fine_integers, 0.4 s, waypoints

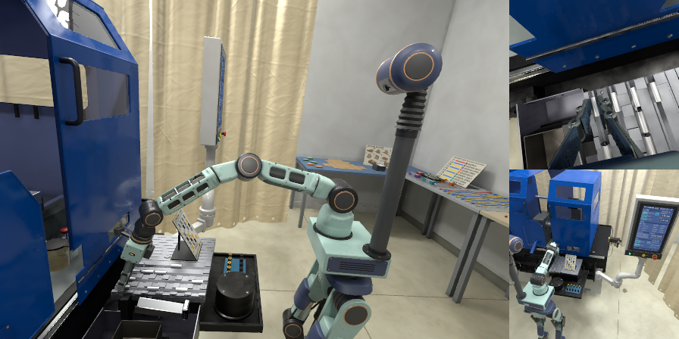R 769 156 873, 34 3 -94, 6 -100 -1, 17. Base. Camera 375 886 1514, -2 -96 -26, -100 0 9
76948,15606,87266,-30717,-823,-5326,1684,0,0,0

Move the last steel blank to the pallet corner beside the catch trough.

76871,15562,87160,-30715,-809,-5323,3005,-9,-14,1
